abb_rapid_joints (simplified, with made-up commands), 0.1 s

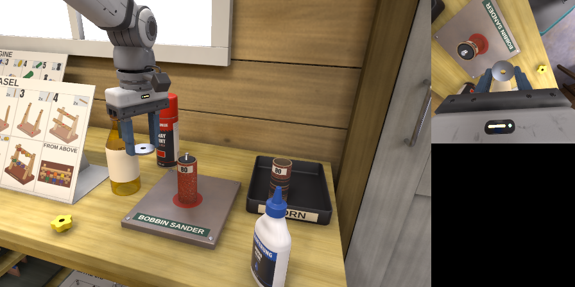R joints 10 15 102 0 63 -62, 536 -86 174, 0 0 -100, -79 62 0, 46. Torso joints 492. Camera 25 -279 418, 91 8 -41, 9 -100 2
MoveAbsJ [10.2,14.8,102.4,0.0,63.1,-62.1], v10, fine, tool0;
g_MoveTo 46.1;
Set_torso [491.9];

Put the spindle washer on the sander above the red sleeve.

MoveAbsJ [14.8,19.3,96.1,-0.4,64.6,-60.7], v400, fine, tool0;
g_MoveTo 36.7;
